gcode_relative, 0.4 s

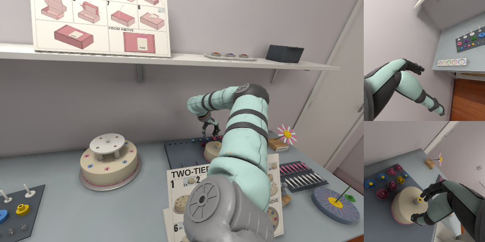R 187 -767 182, 0 1 -100, -78 -63 -1, 42, tips 13 12 104, 20 67 105, 6 66 105. L 408 364 507, 0 0 -100, -100 0 0, 81, tips 13 10 103, 18 -89 104, 3 -90 105. Base. Head -66 27. Camera 75 -85 617, 32 -81 -48, -91 -41 8

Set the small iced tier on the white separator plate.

T1 G91 G1 X-45.5 Y-18.8 Z-13.4 A0.2 B-0.2 C-5.0 S41.9
T2 G91 G1 X-0.3 Y-0.3 Z-0.1
